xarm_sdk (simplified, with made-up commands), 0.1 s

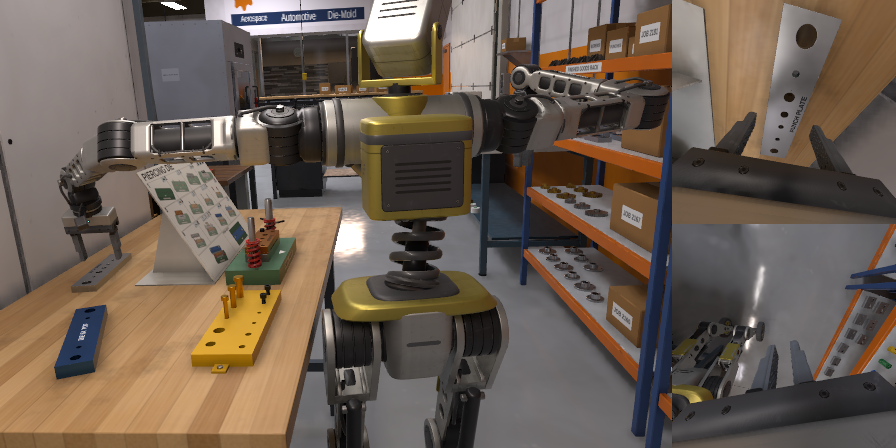R 336 -385 1083, 0 0 -100, 34 -94 0, 18. L 343 690 913, 25 -1 -97, 6 100 1, 74. Base. Camera -926 217 1283, 96 -9 -25, -10 -99 -4
right.set_servo_cartesian([336.1, -384.9, 1083.0, -179.9, 0.1, 20.1])
right.set_gripper_position(143)
left.set_servo_cartesian([343.5, 690.4, 912.6, 179.6, 14.3, 176.3])
left.set_gripper_position(575)
base.move(0.0, 0.0, 0.0)

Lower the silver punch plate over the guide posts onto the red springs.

left.set_servo_cartesian([343.4, 690.4, 899.2, 179.6, 14.3, 176.3])
